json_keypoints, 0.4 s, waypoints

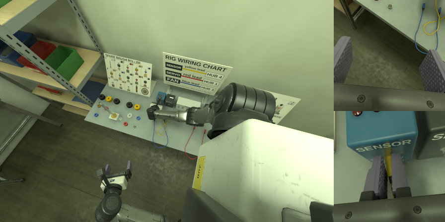R 376 -486 68, 0 -80 -60, -100 0 0, 10. L 398 22 314, 35 -71 -62, -89 -45 1, 94. Base. Camera 178 -57 962, 12 -39 -91, -96 -29 0
{"right": {"points": [375.9, -389.4, 139.3, 391.2, -485.8, 67.8, 360.7, -485.8, 67.8]}, "left": {"points": [356.4, 107.0, 387.8, 347.5, -3.4, 314.4, 449.3, 47.9, 313.4]}, "base": [0.0, 0.0, 0.000]}

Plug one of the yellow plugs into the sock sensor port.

{"right": {"points": [375.3, -387.2, 139.9, 398.3, -483.1, 67.8, 351.8, -483.0, 67.8]}, "left": {"points": [356.2, 107.4, 387.7, 347.2, -2.9, 314.2, 449.0, 48.4, 313.2]}, "base": [-0.2, 0.0, 0.001]}
